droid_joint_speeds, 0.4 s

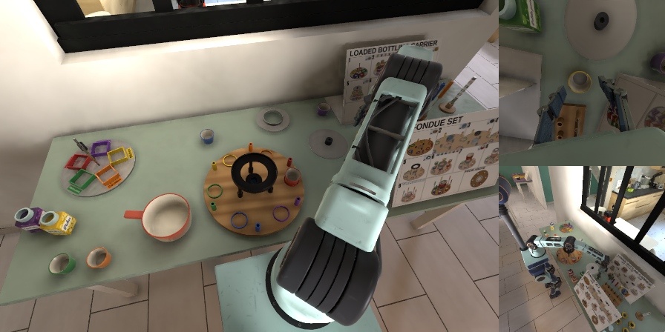R joints 44 72 -3 44 3 64 17, 508 -484 76, -1 0 -100, 90 44 -1, 78. Torso joints 405. Base. Camera -11 118 750, 55 -13 -83, -23 -97 0

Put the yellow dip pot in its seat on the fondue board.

[0.02, 0.07, 0.00, 0.01, 0.00, -0.08, -0.02, 0.44, 0.000, 0.000, 0.000, 0.000]
